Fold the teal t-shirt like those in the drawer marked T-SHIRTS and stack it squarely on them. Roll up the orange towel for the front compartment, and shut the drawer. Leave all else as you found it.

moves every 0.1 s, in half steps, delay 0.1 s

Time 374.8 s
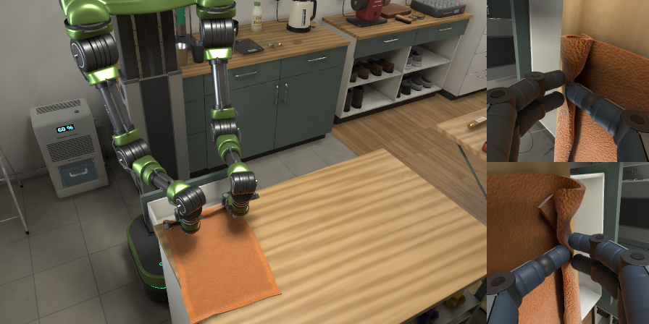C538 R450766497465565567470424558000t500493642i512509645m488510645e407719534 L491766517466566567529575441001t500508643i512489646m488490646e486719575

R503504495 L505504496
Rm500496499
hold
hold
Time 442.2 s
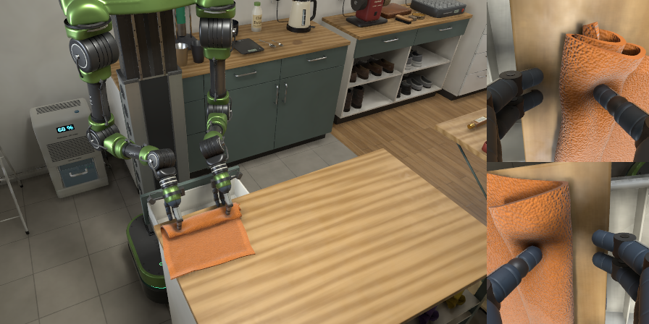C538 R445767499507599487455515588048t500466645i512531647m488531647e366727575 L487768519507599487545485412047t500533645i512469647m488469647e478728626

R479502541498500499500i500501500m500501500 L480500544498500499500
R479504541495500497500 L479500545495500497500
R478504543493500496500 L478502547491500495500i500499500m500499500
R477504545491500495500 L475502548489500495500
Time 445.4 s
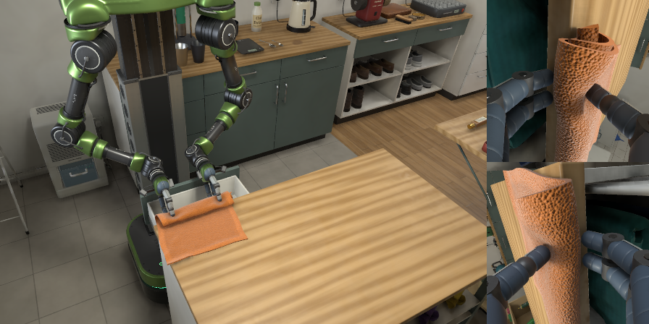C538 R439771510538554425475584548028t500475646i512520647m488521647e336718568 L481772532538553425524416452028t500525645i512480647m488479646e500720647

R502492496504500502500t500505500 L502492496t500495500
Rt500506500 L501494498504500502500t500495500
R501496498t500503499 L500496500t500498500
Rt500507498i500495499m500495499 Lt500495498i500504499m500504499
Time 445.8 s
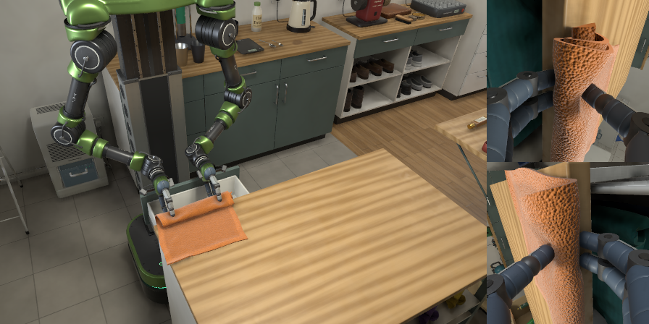C538 R439770510537555426475583549021t500479646i512517647m488517647e336718569 L481770531538555425525416451020t500520646i512483647m488483647e499720647

Rt500510496i500492497m500492497 Lt500492497i500507498m500507498
Lt500491497i500508498m500507498
Ri500494498m500494498 Li500506498
Lm500505499
Lt500493498
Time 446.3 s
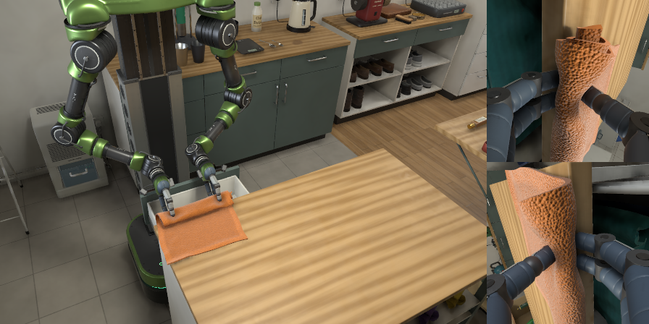C538 R439770510537556426475583549014t500482645i512513645m488513646e336718569 L481770531538555426525417451014t500518645i512487646m488487646e499720647

R499500502
Li500505499
hold
Lt500492497m500505498
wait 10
R502492492514500507500 L505490494514500507500
R506482485527500514500 L509482487527500514500
R510476480536500518500 L510474480536500518500
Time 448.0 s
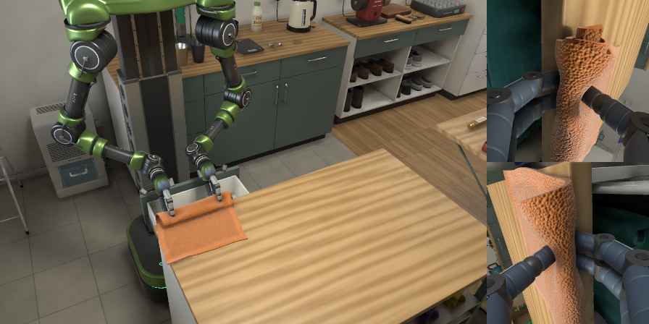C538 R439770509536559428473581553014t500482645i512513645m488513646e336718570 L482770531537559428526419448013t500518645i512488646m488488646e499720648

R510474480537500519500 L511472479537500519500
R511474479538500517500 L509474478537500519500
R512474477540500518500 L511474479537500519500
R514476478540500518500 L511478479539502520500
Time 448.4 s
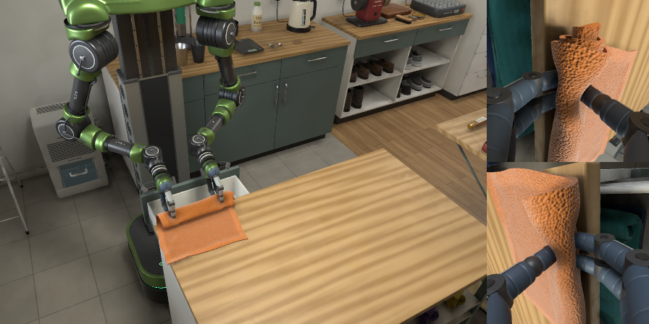C538 R440766506528577443466564569014t500482644i512513646m488513646e338718578 L483766528530577443535436432013t500517644i512487646m488487646e493720651

R513480480539498520500 L512480477539502520500
R513484480539498520500 L512484477539502520500
R512486481541498521500 L509486478541500521500
R512488481543498522500 L509488478543500522500
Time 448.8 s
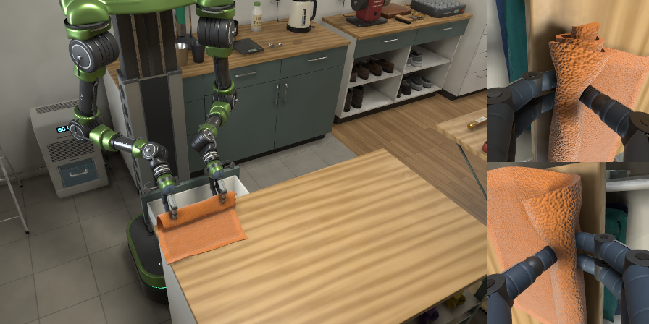C538 R442763503519590462460543581013t500483644i512514646m488514646e348722581 L485764524520590462541457420013t500517644i512487646m488487646e484723645

R512490481543498522500 L508488480543502522500
R512492481545498523500 L508490480543502522500
R512492481545498523500 L508492480543502522500
R512492481543500522500 L509494478545502523500
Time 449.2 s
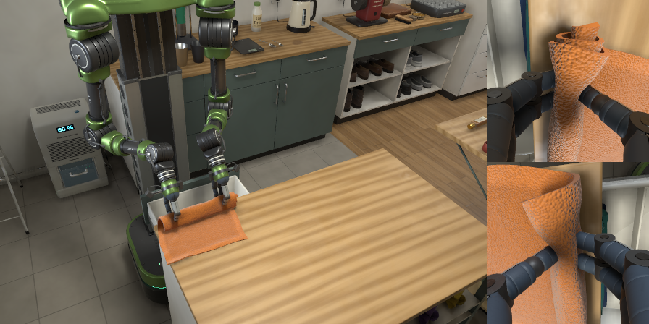C538 R444762500507599486456516588013t500484644i512514646m488514646e363726576 L487762521508599485545483412012t500516644i512487647m488486646e479727631

R510494480543500522500 L511494479545500523500
R510496480545500523500 L511496479545500523500
R511498479545500523500 L511498479545500523500
R511498479545500523500 L511500479545500523500
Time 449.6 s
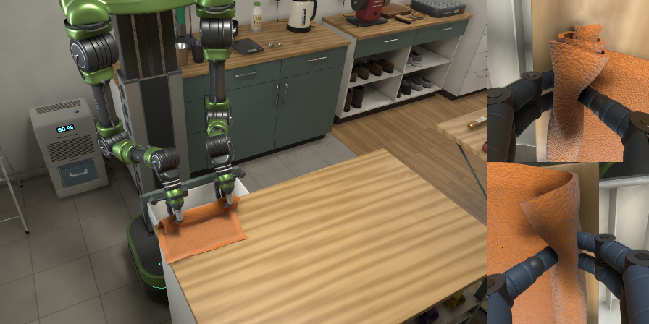C538 R446762497494599511455488589013t500484644i512514646m488514646e379729565 L488762518494599510545512411012t500515644i512486647m488486646e478729613

R511500479545500523500 L511500479545500523500
R511500479545500523500 L511500479545500523500
R510502480545500523500 L511500479543500522500
R509502482541500521500 L510502480541500521500
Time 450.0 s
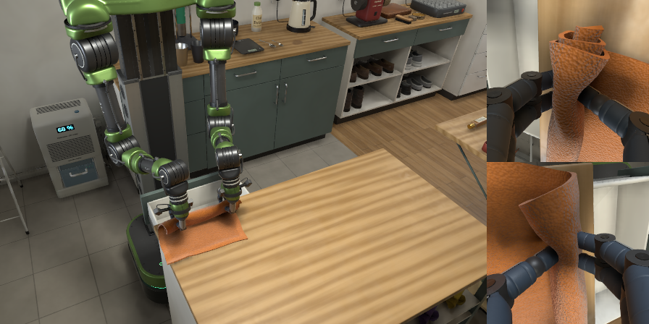C538 R447762494482592536459460582013t500484644i512514646m488514646e392727551 L490762515482592535541540418012t500515644i512486647m488486646e480726594

R508502484537500519500 L509502482537500519500
R508504484534500517500 L508504484534500517500
R507504486532500516500 L508504484534500517500
R507506486532500516500 L507504486533500515500
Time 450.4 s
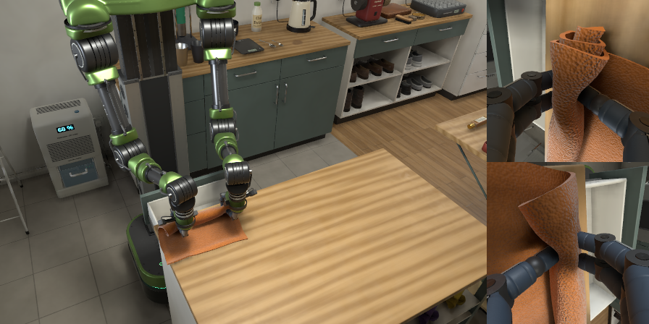C538 R449763491472579555464439570013t500484644i512514646m488514646e401723539 L491763512472579554535561429012t500515643i512486647m488486646e484722580

R506506488532500516500 L507506486534500517500
R506506488535500516500 L506506488532500516500
R505506489532500516500 L507506490530500515500t500495499
R504502493523500512500 L505502494521500511500
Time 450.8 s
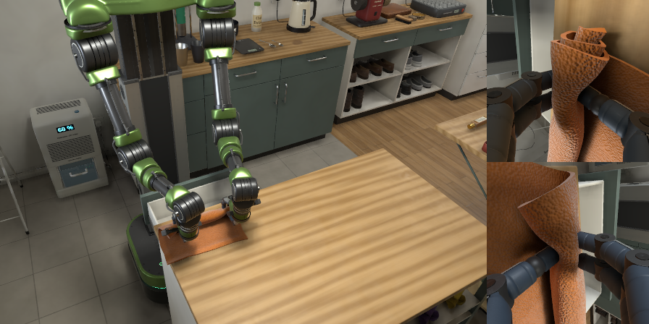C538 R450764489465564569471423557013t500484643i512514646m488514646e408717529 L492764509465564568529577443012t500515643i512486647m488486646e488715568

hold
L499498502
hold
hold
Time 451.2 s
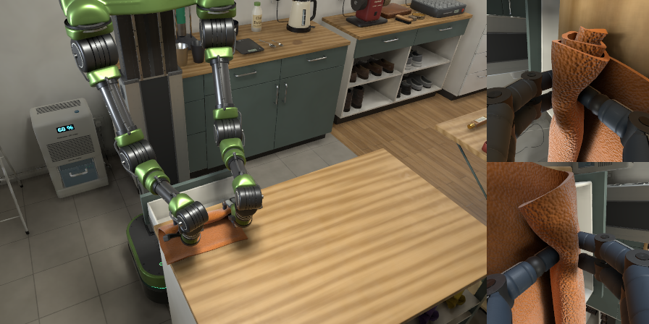C538 R450764488462557573474418551013t500484643i512514646m488514646e412713524 L493764509463558573526582448012t500515644i512486647m488486646e490711562

hold
R500498500489500495500 L500498500491500495500
R501498498480500490500 L501498498480500490500m500506498
R501496498472500485500t500503500i500497499m500496499 L501496498473500486500t500497500i500504498m500504499
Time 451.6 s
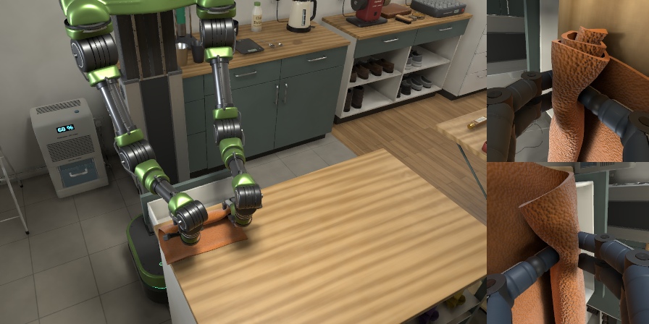C538 R450764488463559572473420553013t500484643i512514646m488514646e412713524 L493764509464560571527580446012t500515644i512486647m488486646e489712562

R501496498470500485500t500497501i500503500m500503500 L501494498470500485500t500502501i500498499m500498500
R501496498470500485500t500494501i500507500m500507500 L502496496470500485500t500507501i500493500m500493500
R503496495470500485500t500495501 L503496495470500485500t500505501i500495500m500495500
R505498491472500485500t500493501i500508500m500508500 L505498491472500485500t500508501i500492500m500492500
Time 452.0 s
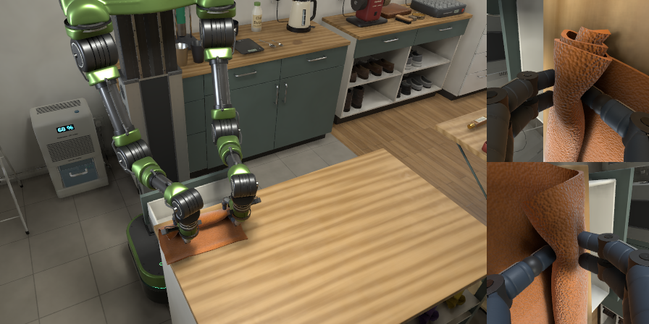C538 R451764487469574560467433566022t500480645i512518646m488518646e407718531 L493764508470574560533567434021t500520645i512482647m488482647e487717570

R505498489473500486500t500494500 L505498489473500486500i500495500m500495500
R505500489475500487500t500495500i500505500m500505500 L506498488475500487500t500508500i500495500m500495500
R506498488475500487500t500496500i500504500m500504500 L506498488475500487500t500503500i500497500m500497500
R506498488475500487500i500503500m500503500 L506498488475500487500t500503500i500496500m500496500
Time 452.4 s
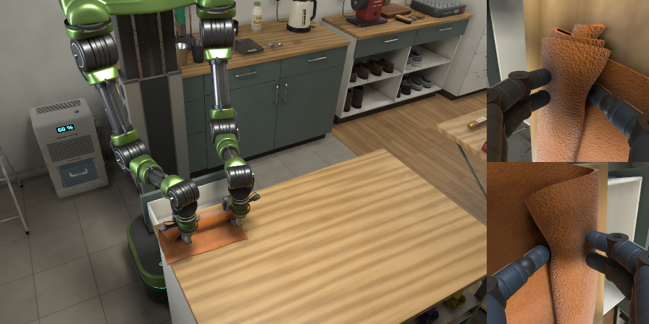C538 R452764485475584548462446575035t500473645i512525646m488525646e404721536 L494764505476585547538553424035t500528646i512476647m488475647e485720576

R505498489475500487500t500499500i500501500m500501500 L505500489473500486500t500500499i500498500m500498500
R504498493472500485500 L504498493472500485500
R502498496466500483500 L502498496466500483500t500499500i500501500m500501500
R500496500463500481500t500504499i500497499m500497499 L501494498463500481500
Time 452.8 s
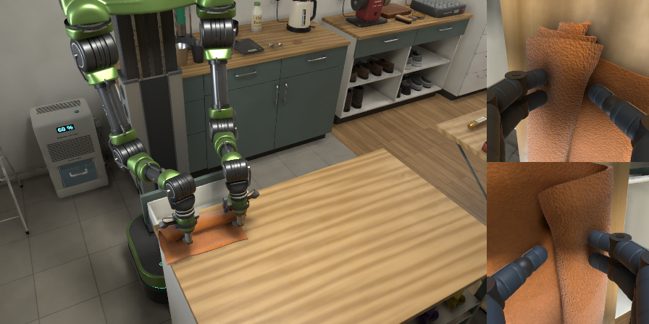C538 R453764482483592534458462582038t500472645i512527646m488527646e400723541 L496764503483593534542538417038t500528645i512473647m488473647e484722581

R499494502461500480500t500502500i500498500m500498500 L500492500463500481500t500501501
R500490500461500480500t500503500i500498500m500498500 L499490502463500481500t500497499i500504499m500504499
R500490500463500481500t500500501 L499490502463500481500t500499500i500501500m500501500
R499488502463500481500t500503500i500498500m500498500 L499488502460500482500t500496499i500503499m500503499
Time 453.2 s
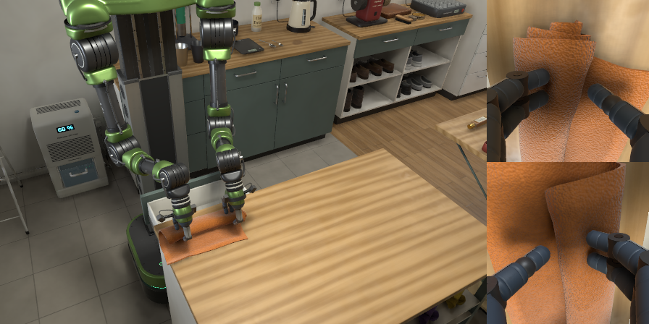C538 R453763482493599513455486588034t500474645i512525646m488525646e393727550 L496763502494599513545514412035t500527645i512475646m488475646e481726592

R498488504464500482500t500499500i500499500m500499500 L501488503462500483500t500501500i500499500m500500501
R498490504473500486500 L498490504473500486500t500499500m500500501
Rt500499500 L498494504i500499500m500499500
hold
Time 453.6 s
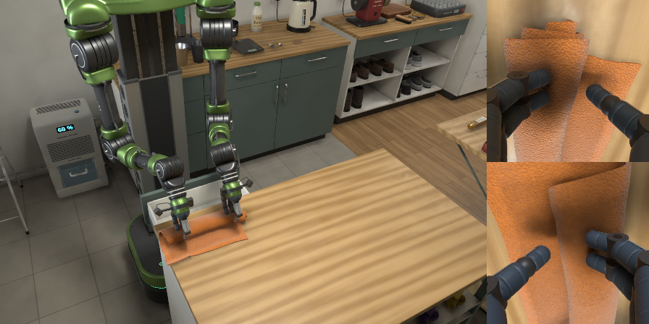C538 R453761482503600494455506589033t500474645i512525646m488525646e385728559 L496761502503600494545493411034t500526645i512475646m488475647e479728604

Lm500500499
hold
hold
hold
